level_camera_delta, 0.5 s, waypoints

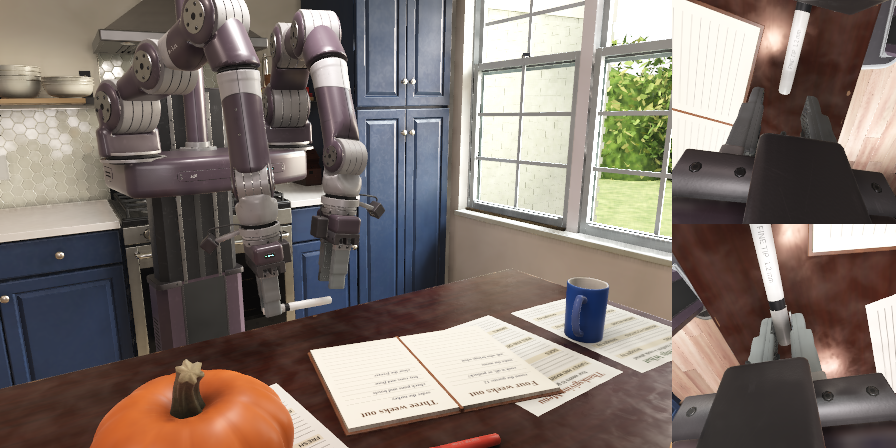R -124 335 827, 8 100 2, 38 -1 -93, 17. L -15 300 872, -13 99 -7, -40 1 92, 40. Camera 421, 0 22 98, 100 2 0

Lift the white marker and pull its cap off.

R505497502500499501483 L498503500501502500500
